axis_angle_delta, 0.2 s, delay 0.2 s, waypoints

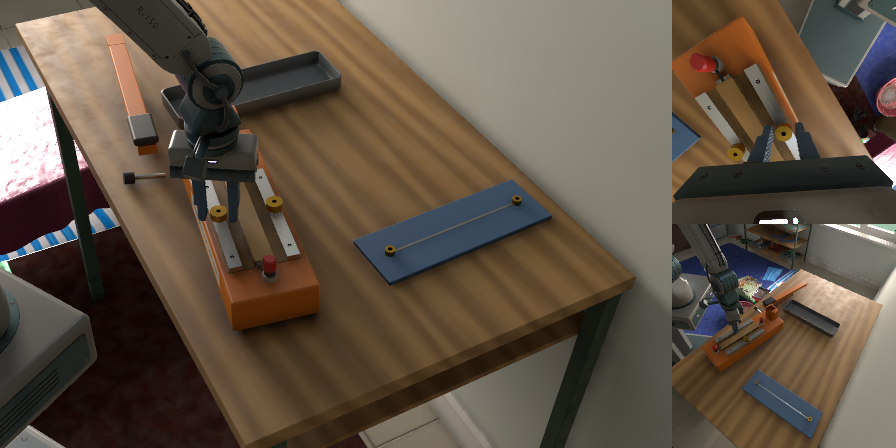R 390 -172 87, 0 0 -100, -48 88 0, 31. Base. Camera -327 -757 909, 64 36 -68, 52 -86 4

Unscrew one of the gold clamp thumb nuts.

position: 0.0 0.0 0.0; rotation: 0.00 0.00 -1.00 22.6; gripper: 0.0
base: 0.0 0.0 0.0
